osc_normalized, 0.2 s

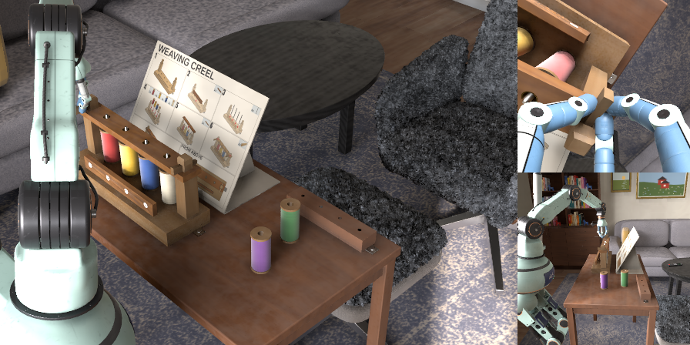R 339 546 184, 5 -1 -100, -1 100 -1, 9, tips 0 -16 146, 10 6 145, -8 6 144. Base. Camera -519 -1058 1229, 55 60 -58, 74 -68 0

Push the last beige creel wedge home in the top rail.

[0.000, 0.000, 0.000, 0.000, 0.000, 0.000, 1.00, 0.000, 0.000, 0.000, 0.000, 0.000, 0.000, -0.002, 0.005, 0.006, 0.000, 0.000, 0.000]
